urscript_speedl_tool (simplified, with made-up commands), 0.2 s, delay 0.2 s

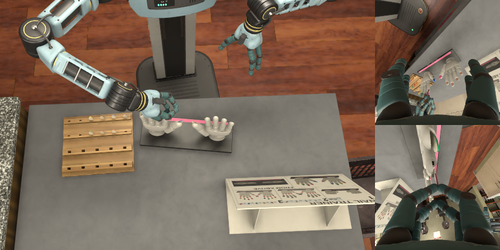R -57 1219 523, 62 77 16, -1 -20 98, 0, tips 19 -5 130, 19 7 130, -19 5 130, -19 -5 130. L 168 1170 686, -19 97 -18, 71 0 -71, 112, tips 18 66 131, 19 -66 131, -19 -66 131, -19 66 131. Base. Camera 1445, 0 93 36, 100 0 0

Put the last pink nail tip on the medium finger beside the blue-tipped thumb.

right: speedl(in_tool([0.010, -0.006, 0.005, 0.00, 0.00, 0.00]), a=5)
right: rq_move(255)
right: set_thumb([0.000, 0.000, 0.000])
right: set_index([0.000, 0.000, 0.000])
right: set_middle([0.000, 0.000, 0.000])
right: set_ring([0.000, 0.000, 0.000])
left: speedl(in_tool([0.000, 0.000, 0.000, 0.00, 0.00, 0.00]), a=5)
left: rq_move(0)
left: set_thumb([0.000, 0.000, 0.000])
left: set_index([0.000, 0.000, 0.000])
left: set_middle([0.000, 0.000, 0.000])
left: set_ring([0.000, 0.000, 0.000])
set_base([0.000, 0.000, 0.00])
